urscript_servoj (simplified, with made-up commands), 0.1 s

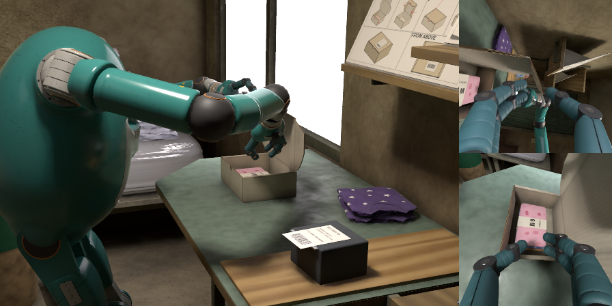R joints 77 49 -65 95 -77 53 -148, 486 4 133, 1 66 -75, 94 26 24, 25, tips 0 -22 146, 12 20 147, -12 21 146. L joints 17 55 -6 116 -64 30 -50, 489 184 239, 57 -82 -4, 9 2 100, 29, tips 0 26 145, 12 -21 146, -12 -20 147. Torso joints 474. Base. Camera 216 -1517 571, 11 96 -27, 99 -12 0
right: servoj([1.3421, 0.8605, -1.1367, 1.6629, -1.3463, 0.9257, -2.5792])
right: rq_move(204)
right: set_thumb([0.000, -0.022, 0.146])
right: set_index([0.012, 0.020, 0.147])
right: set_middle([-0.012, 0.021, 0.146])
left: servoj([0.2993, 0.9646, -0.1063, 2.0165, -1.1225, 0.5288, -0.8652])
left: rq_move(195)
left: set_thumb([0.000, 0.026, 0.145])
left: set_index([0.012, -0.021, 0.146])
left: set_middle([-0.012, -0.020, 0.147])
set_torso([0.474])
set_base([0.000, 0.000, 0.0000])

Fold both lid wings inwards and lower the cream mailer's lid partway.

right: servoj([1.3525, 0.9079, -1.1234, 1.6617, -1.3128, 0.9678, -2.5434])
right: rq_move(205)
right: set_thumb([0.000, -0.021, 0.146])
right: set_index([0.012, 0.020, 0.146])
right: set_middle([-0.012, 0.020, 0.146])
left: servoj([0.2221, 0.9266, -0.0065, 2.0175, -1.0646, 0.6041, -0.9875])
left: rq_move(197)
left: set_thumb([0.000, 0.024, 0.145])
left: set_index([0.012, -0.023, 0.146])
left: set_middle([-0.012, -0.022, 0.147])
set_base([0.000, 0.000, -0.0001])
